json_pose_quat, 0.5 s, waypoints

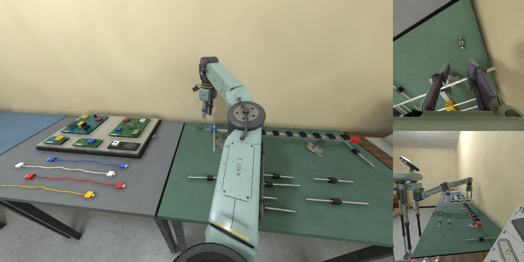R 879 121 131, -1 0 -100, 95 -30 -1, 37. Base. Camera 240 21 499, 77 19 -61, 24 -97 0
{"arm": {"position": [0.879, 0.121, 0.131], "rotation": [0.003, -0.808, -0.590, 0.001], "gripper": 0.037}, "base": [0.000, 0.000, 0.000]}

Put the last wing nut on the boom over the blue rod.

{"arm": {"position": [0.902, 0.166, 0.071], "rotation": [0.003, -0.741, -0.671, 0.000]}}
